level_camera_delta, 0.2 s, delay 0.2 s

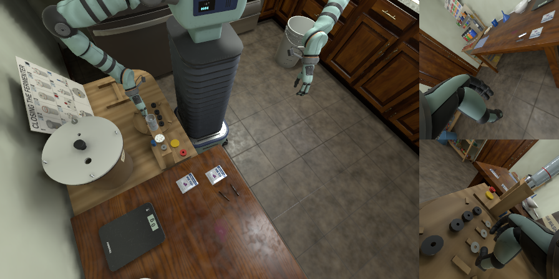R -282 854 562, 0 100 1, 49 1 -87, 19, tips 14 17 90, 14 61 91, 5 37 62. L 451 646 586, 0 100 0, -13 0 99, 32, tips 13 -17 104, 17 -61 105, 3 -62 105. Base. Camera 868, 7 90 44, 100 -7 0

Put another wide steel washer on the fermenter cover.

R499518501499499499496t500503500i500498499m500500500 L500500500500500500501t500500499i500500500m500500500 B500500500
